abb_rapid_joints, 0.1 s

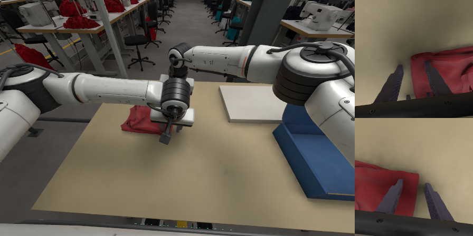R joints 96 -2 -108 54 -76 69 55, 582 45 838, 13 12 -98, -1 -99 -12, 51. L joints 87 18 -93 109 -114 94 -91, 455 48 840, 35 12 -93, 0 99 13, 51. Torso joints 289. Base. Head 3 49. Camera 147 4 1256, 66 3 -75, 5 -100 0
T_ROB_R: MoveAbsJ [96.3,-1.9,-107.8,54.0,-75.8,69.4,54.6], vmax, fine, tool0;
T_ROB_R: g_MoveTo 51.2;
T_ROB_L: MoveAbsJ [86.9,18.0,-92.9,108.5,-114.2,94.4,-91.0], vmax, fine, tool0;
T_ROB_L: g_MoveTo 50.7;
Set_torso [289.5];
Set_base [0.0,0.0,0.0];
Set_head [2.9,48.7];

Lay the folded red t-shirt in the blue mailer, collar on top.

T_ROB_R: MoveAbsJ [96.1,-2.2,-108.0,53.6,-75.8,69.5,54.5], vmax, fine, tool0;
T_ROB_L: MoveAbsJ [86.7,18.1,-92.9,108.5,-114.2,94.1,-91.1], vmax, fine, tool0;
Set_base [-0.2,0.0,0.0];
Set_head [3.0,48.7];
